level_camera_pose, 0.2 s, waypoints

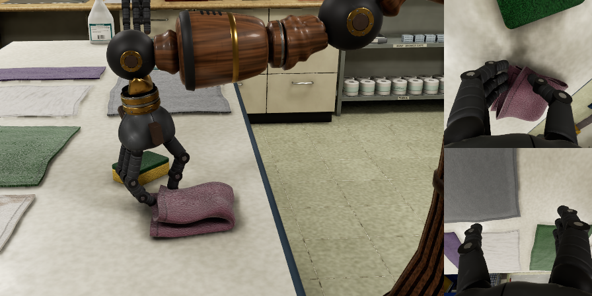R -201 199 1320, 0 100 0, 8 0 -100, 126, tips 0 -75 145, 23 74 147, 0 74 147, -23 74 147. L -111 403 833, 12 99 7, 87 -13 48, 33, tips 0 26 145, 23 -24 146, 0 -25 146, -23 -24 146. Camera 433, 0 37 93, 100 1 0
R450550580500600500508500400126t500500500i500500500m500500500r500500500 L472601458512599507587487548033t500500500i500500500m500500500r500500500

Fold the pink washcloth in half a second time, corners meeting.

L472602458507600505587492548033t500500501m500501500r500498501
